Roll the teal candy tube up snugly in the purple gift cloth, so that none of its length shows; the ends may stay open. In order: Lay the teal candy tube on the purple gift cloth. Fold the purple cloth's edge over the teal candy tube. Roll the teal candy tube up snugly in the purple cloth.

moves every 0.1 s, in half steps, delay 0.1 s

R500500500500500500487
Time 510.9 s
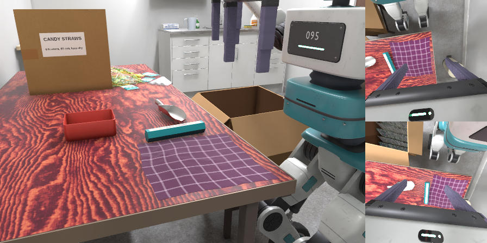C520 R534521494500600500532500405128e550469566 L533526408500600500532500405128e591471362

R486520494
R464554481500498500475
R449576473500496500500
R446580473500496500487e463514474
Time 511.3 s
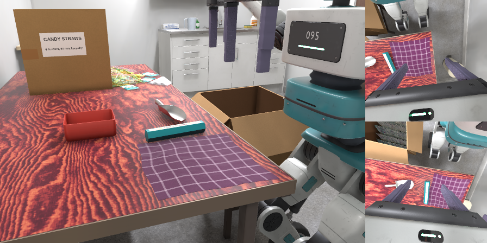C520 R529529491500600500533500406103e547470564 L533526408500600500532500405128e591471362

R448578471499496501500e466514471
R448578471499496501494e463518471
R445580471499496501500e461522468
R445578471499496501500e461522465
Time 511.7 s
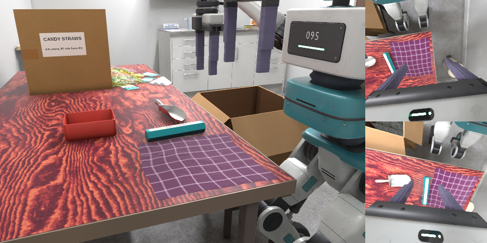C520 R517546485501600500536500407084e539474558 L533526408500600500532500405128e591471362

R448578471499496501500e461526462
R448578471499496501500e463528461
R446580473499496501500
R445578471500496503500
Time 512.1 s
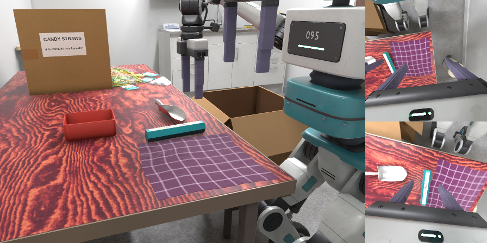C520 R506563479501600500539500408084e530479549 L533526408500600500532500405128e591471362

R445578471500496503500
R448578471499496501500
R460558479
R481524490
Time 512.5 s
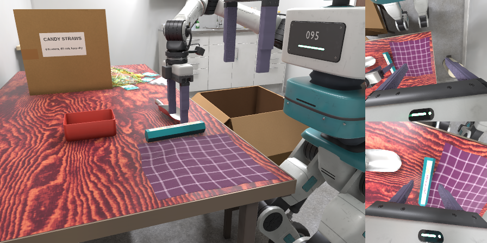C520 R495581473501600500541500409084e522489540 L533526408500600500532500405128e591471362

hold
hold
R501504501500500500485
R503528500500502500500e498504494
